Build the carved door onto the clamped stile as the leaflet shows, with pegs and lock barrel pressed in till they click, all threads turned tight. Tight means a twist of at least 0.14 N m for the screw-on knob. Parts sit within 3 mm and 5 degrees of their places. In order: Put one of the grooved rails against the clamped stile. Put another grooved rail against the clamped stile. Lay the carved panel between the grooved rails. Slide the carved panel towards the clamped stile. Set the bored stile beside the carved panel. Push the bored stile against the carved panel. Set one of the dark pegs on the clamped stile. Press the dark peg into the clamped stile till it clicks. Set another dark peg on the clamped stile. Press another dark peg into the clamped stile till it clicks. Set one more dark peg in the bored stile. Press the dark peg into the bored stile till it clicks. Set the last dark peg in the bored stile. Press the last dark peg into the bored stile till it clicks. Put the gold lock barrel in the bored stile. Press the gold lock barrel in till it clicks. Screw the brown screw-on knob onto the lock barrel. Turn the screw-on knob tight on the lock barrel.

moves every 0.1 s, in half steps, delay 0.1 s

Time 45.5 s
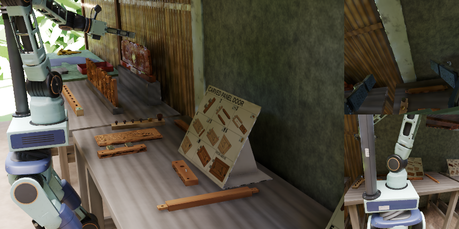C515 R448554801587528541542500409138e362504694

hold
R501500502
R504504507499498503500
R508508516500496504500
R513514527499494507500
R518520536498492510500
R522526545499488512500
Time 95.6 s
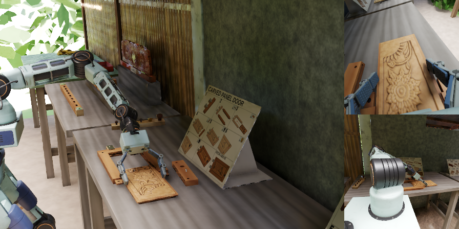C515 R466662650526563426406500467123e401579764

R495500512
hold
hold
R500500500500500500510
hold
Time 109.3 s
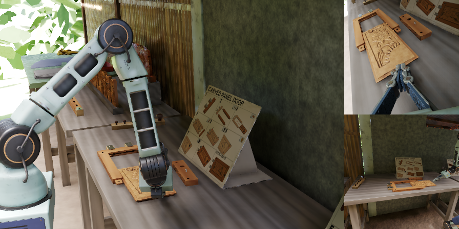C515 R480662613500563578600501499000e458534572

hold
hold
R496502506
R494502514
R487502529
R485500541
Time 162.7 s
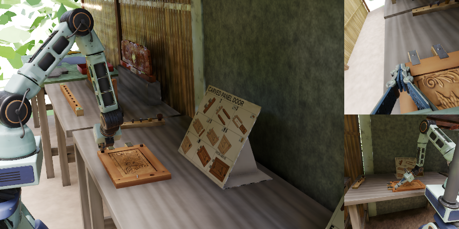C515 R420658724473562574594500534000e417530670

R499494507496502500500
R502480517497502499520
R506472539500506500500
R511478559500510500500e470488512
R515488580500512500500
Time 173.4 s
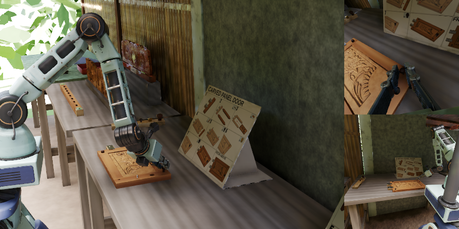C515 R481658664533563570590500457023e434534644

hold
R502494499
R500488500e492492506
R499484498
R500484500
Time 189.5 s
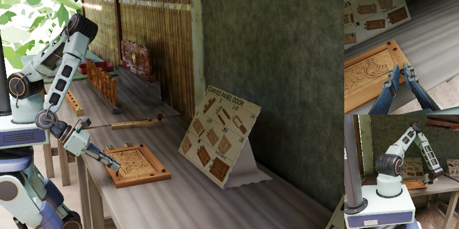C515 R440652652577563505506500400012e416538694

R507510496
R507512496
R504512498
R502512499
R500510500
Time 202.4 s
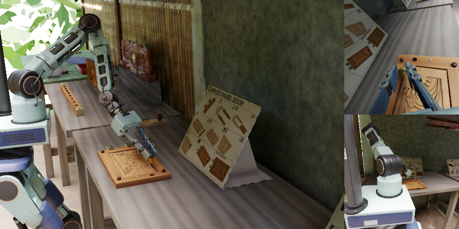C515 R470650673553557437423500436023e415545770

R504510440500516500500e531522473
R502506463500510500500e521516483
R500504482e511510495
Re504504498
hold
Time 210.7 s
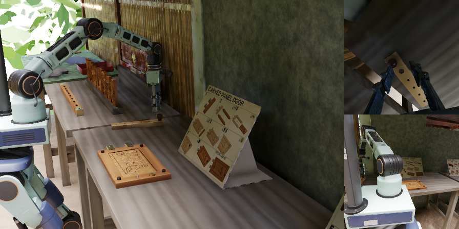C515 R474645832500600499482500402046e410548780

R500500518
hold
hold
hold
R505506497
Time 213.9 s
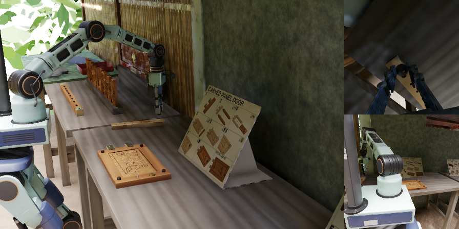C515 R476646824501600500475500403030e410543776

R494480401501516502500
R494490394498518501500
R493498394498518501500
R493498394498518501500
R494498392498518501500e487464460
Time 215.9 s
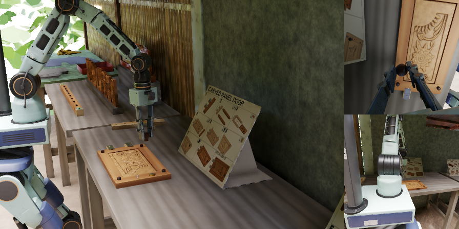C515 R465643708500600500421501438030e401516727

R494500394498516501500
R494500394500518500500
R495500395499518498500
R495502395499516498500
R494510396497516499500
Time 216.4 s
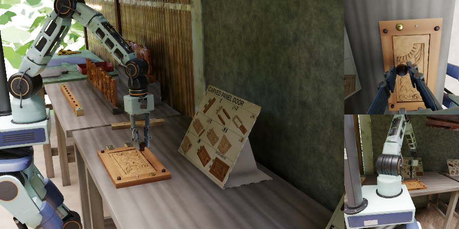C515 R463643679500600500413500452030e404519715

R494518398497518499500e523526460
R496528411500516500500e527532460
R496534424500514500500e525532461
R497530444499510498500e518526469
R499520467499506498500
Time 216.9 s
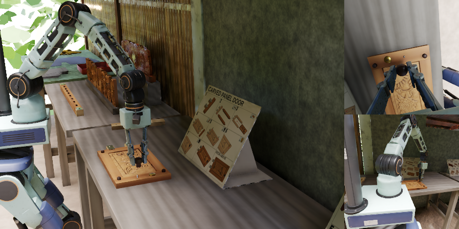C515 R460650655500600500407500464030e410527704

R500508487
hold
R500500500
hold
hold
R499502498
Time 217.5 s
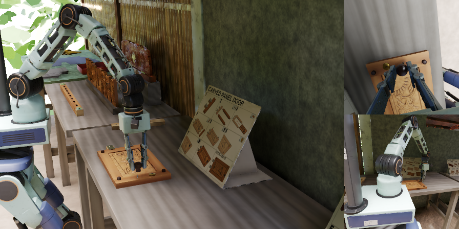C515 R460651654500600500406500465030e410528703

R496506495
R495508494
R495510494
R498510496
R499510498
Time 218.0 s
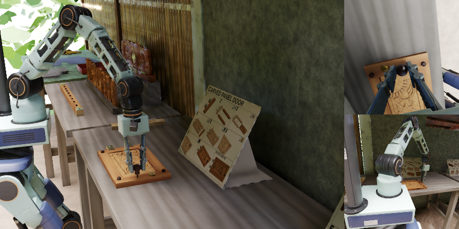C515 R459653653500600500406500465030e411529701

R499508498
R500508500
R500510500
R500510500
hold
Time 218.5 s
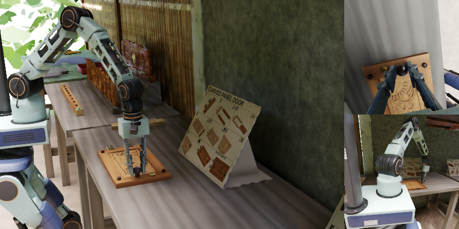C515 R459656653500600500406500465030e412530701

hold
R499502498500546500500
R499502498500592500500
R500502500500606500500e520512532
R502502499500608500500
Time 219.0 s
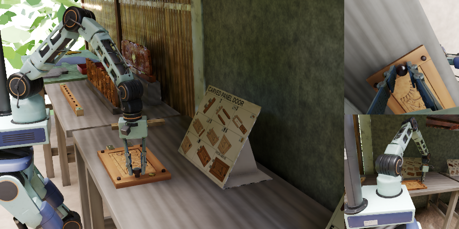C515 R459656653501600500404501528030e414531705

R502502499501608502500
R502502499501610502500
R502502499499608503500e524518535
R504502498499610503500
R504502498499608503500
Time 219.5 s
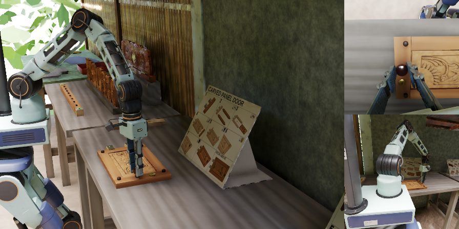C515 R459656653500600500473500596030e420535713

R504502498498608501500e522524531
R505502496498610501500
R505502496500610500500
R505502496500610500500e520528528
R504502494498610501500
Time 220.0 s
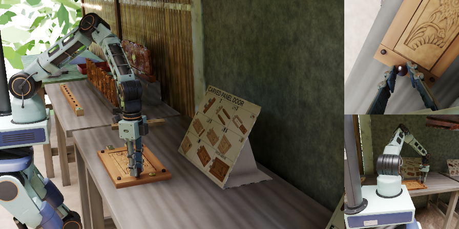C515 R459656653500600501561500579030e425541721

R504502494498608501500
R503502492500608500500e518528522
R503502492499612498500
R503502492497612499500
R500502491497610499500e514530520
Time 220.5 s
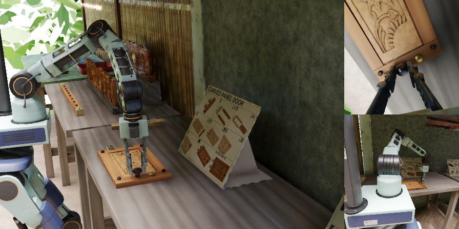C515 R459656654500600500598500479030e430548727

R500502491499610498500e514532520
R500502491500610500500
R500502491498610501500
R500502491498608501500e511528517
R498502492498610501500e512530514
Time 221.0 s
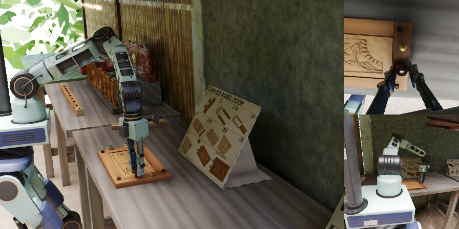C515 R459656653501600501543501410030e433556731

R499502494498612501500e511530513
R499502494498610501500
R499502494499610503500
R500502496501610502500e509528509
R500502496500610500500
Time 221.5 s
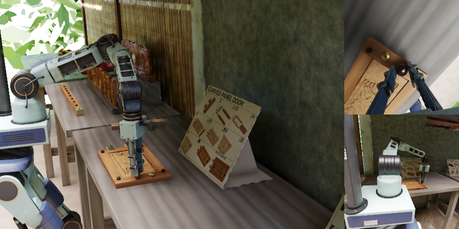C515 R459656653500600500445500416030e435563734

R500502496500604500500
R501502497500566500500e504514503
R501502497
hold
R501502497501500497500
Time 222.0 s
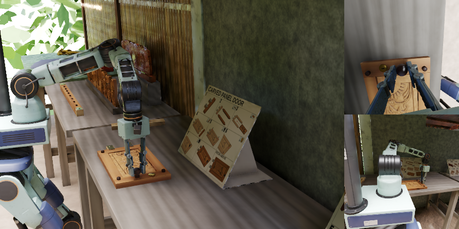C515 R459656653500600499412499452030e436566736

hold
R500500500500500500500
hold
hold
hold
R500500500500500500510
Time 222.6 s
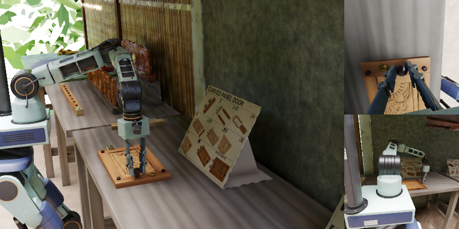C515 R459656653500600499412499452030e436565736

hold
hold
hold
R500500500502496499500
R501502497502464499500
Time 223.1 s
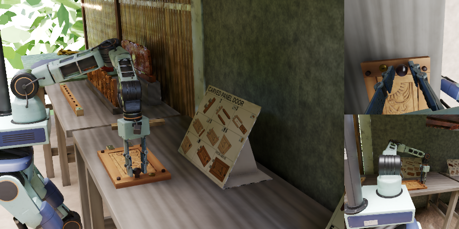C515 R459656653500600499412499452040e436565736

R501502497500422500500e497486490
R502500499499398498500
R500500500499394498500e494478492
R498500501500392500500
R498500501500392500500e493478490
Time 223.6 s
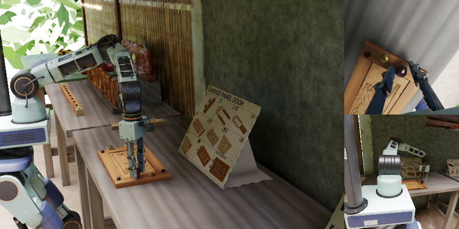C515 R459656653500600500481500402040e435560733

R500500500499392498500
R500500500499394498500
R500500500500392500500e491476487
R500500500500392500500
R501500502499394498500e489476487
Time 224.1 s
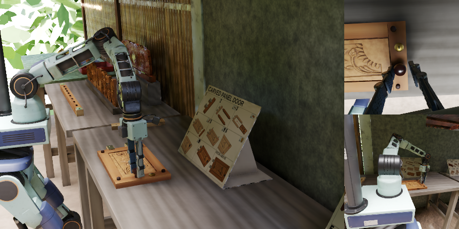C515 R459656653500600500574500433040e432553729

R500498500499392498500
R500500500500392500500
R500500500500392500500e488474479
R500500500499392498500
R500498500499394498500
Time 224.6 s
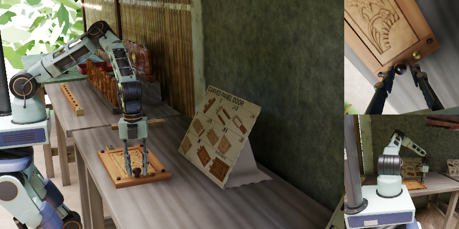C515 R459656653500600500598500517040e428545724

R500498500500394500500e486478480
R500500500500392500500
R501500502500392500500
R500500500499394498500
R500500500499392498500e484480477
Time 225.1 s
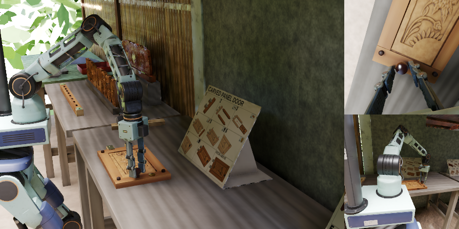C515 R459656652500600500528500596040e423539717

R498500501500394500500
R501500502500394500500
R500498500499396498500
R500498500499428498500
R500500500500474500500
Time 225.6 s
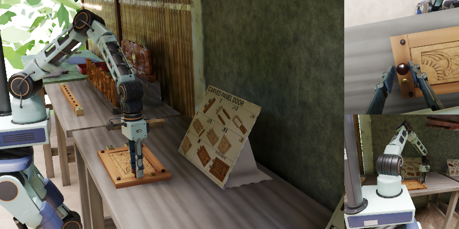C515 R459656653501600500445501583040e418534711

hold
hold
hold
R498500501500500500481
hold
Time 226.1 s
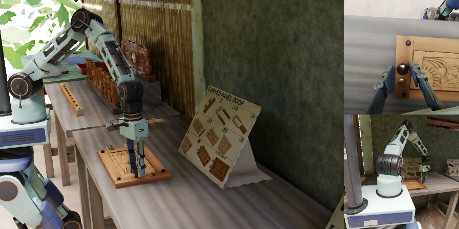C515 R459656653500600500440500580037e418534711

R500500500
hold
R503500496500516500500
R503500496500558500500e514514520
R503500496500594500500
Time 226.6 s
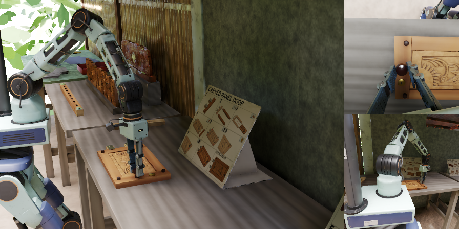C515 R459656653500600500456500590031e420535712

R503500496498608501500
R503500496498608501500
R503500496500610500500e521526530
R503500496500610500500
R503500496500610500500
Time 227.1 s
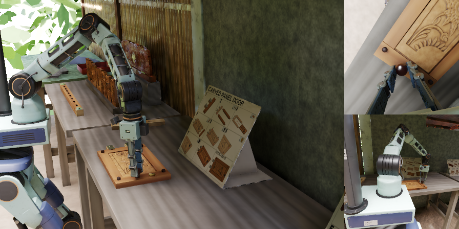C515 R459656653500600500553500585031e425541720

R503500496500608500500e519526524
R502500495500610500500
R502500495500610500500
R502500495500608500500e515528522
R502500495499610498500
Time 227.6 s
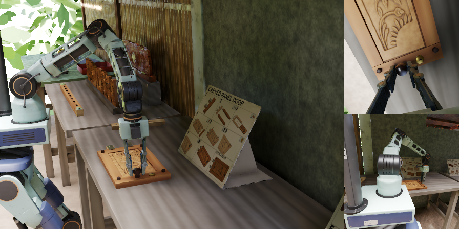C515 R459656653499600501600501500031e430548726

R502500495497608499500
R502500495498608501500e513530518
R502500495500610500500
R502500495498610501500e512530519
R502500495498610501500
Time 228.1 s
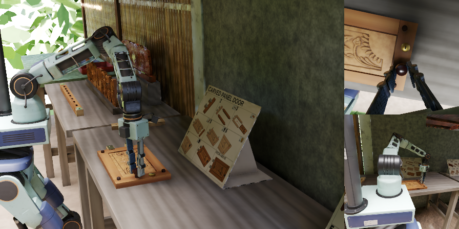C515 R459656653500600501554501416031e433555731

R502500495498610501500e510528515
R502500495498608501500
R502500495498610501500e509528513
R502500495498610501500
R502500495500608500500e507526510
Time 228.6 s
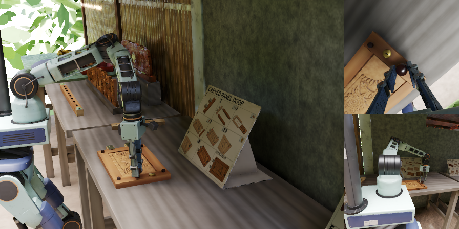C515 R459656653500600500457500410031e435562734

R502500495500608500500
R502500495500592500500
R502500495499550498500
R502500495499516498500
hold
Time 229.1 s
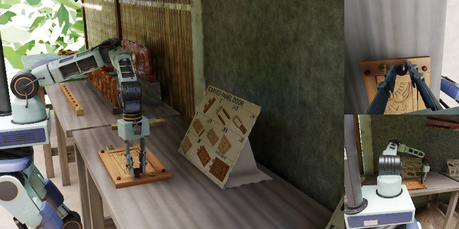C515 R459656653500600500412500452031e436565735

hold
R500500500500500500500
hold
hold
hold
R501500497500500500510
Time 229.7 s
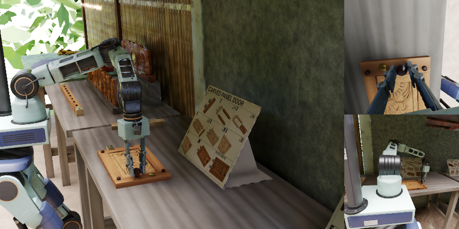C515 R459656653499600500412500452031e436565736

R501500497500500500509
hold
hold
R501500502499490498500
R502500499499452498500
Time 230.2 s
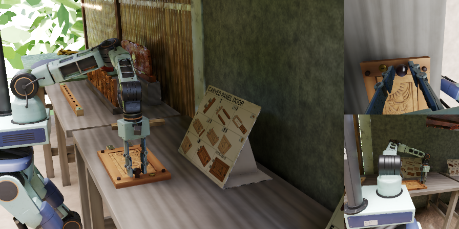C515 R459656653500600500416500446040e436565735

R501500497499414498500e496482491
R500500496500396500500
R500500500500392500500e495480489
R500498500499392498500
R500500500499394498500
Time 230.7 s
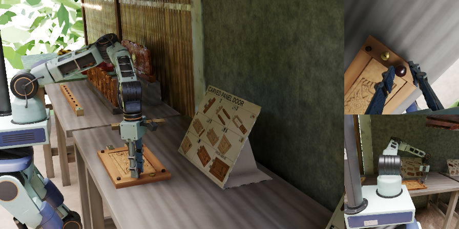C515 R459656653500600500488500401040e434559733

R500500500500394500500e492478488
R500500500500392500500
R498500501500392500500
R499498498499392498500e490474485
R500500500499394498500
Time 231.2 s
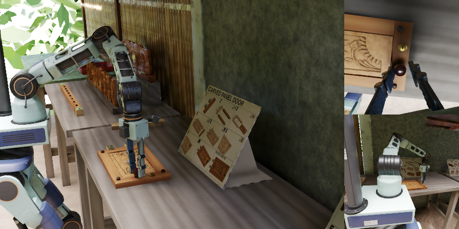C515 R459656653500600500578500437040e432552729

R500500500500394500500
R500500500500392500500e488476479
R500500500499390498500
R501500502499394498500
R500500500500394500500e488478479
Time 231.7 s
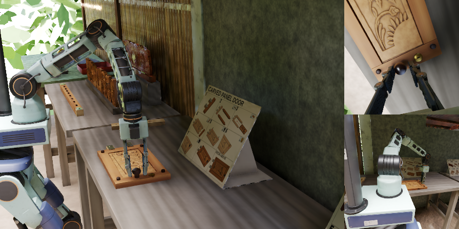C515 R459656653501600500590500543040e427544724

R500500500500394500500
R501500502500394500500
R497498499500392500500e483478475
R500498500499394498500
R501500502499394498500
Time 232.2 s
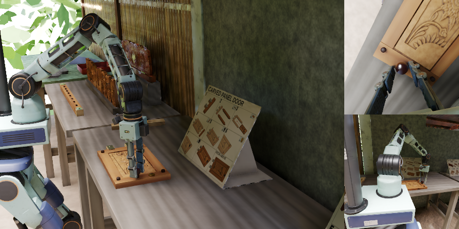C515 R459656653500600500522500598040e423538717

R500500500500394500500
R500500500500394500500e484484472
R500500500502402499500
R498500501500442500500
hold
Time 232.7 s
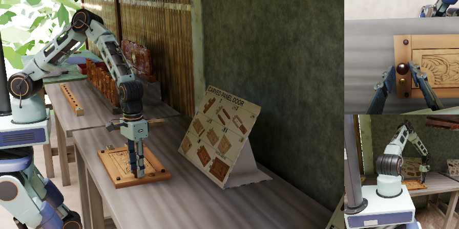C515 R459656652500600500441500581040e418534710

R501500502500498500500
R500500500500500500481
hold
hold
hold
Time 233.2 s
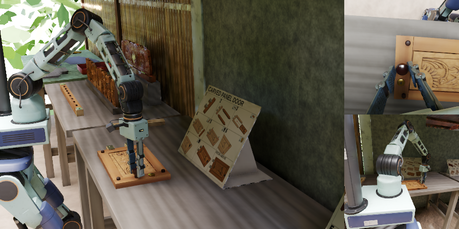C515 R459656653500600500440500580031e418534710

hold
R503500496500530500500
R503500496500572500500e515514522
R503500496500600500500
R503500496498608501500
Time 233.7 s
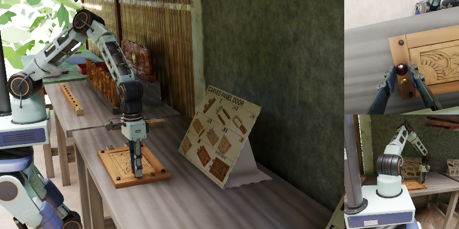C515 R459656653500600500480500598030e421536714

R503500496498610501500e519522531
R503500496500610500500
R503500496500608500500e519526529
R503500496500610500500
R503500496500610500500
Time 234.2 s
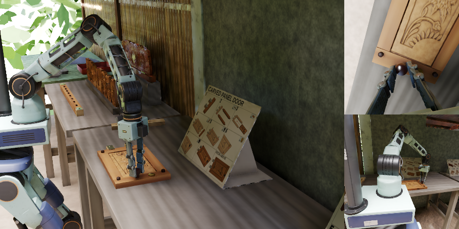C515 R459656653500600500573500569030e426542721

R503500496500610500500e517526525
R503500496500610500500
R503500496499608498500
R505500496499608498500e515528522
R505500496500610500500
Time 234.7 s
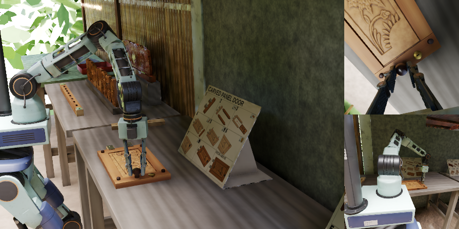C515 R459656653500600501597500474030e430549727

R505500496498608501500
R505500496497608499500e511528522
R505500496498610501500
R505500496498610501500
R504500494498608501500e510528515
